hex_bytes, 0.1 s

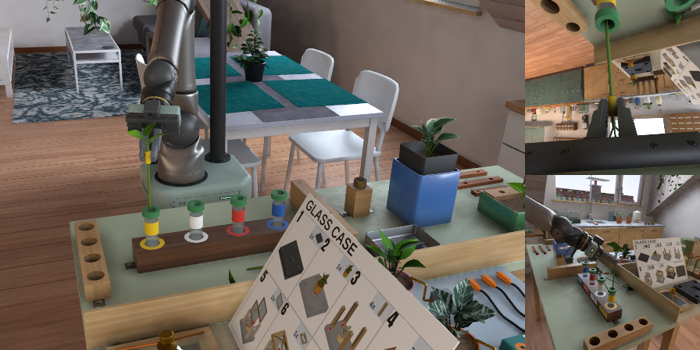R -220 451 1097, 1 50 -87, 100 1 2, 12. Camera 711, 2 41 91, 100 -4 0

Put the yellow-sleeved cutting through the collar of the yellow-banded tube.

83B802823800800800E5B
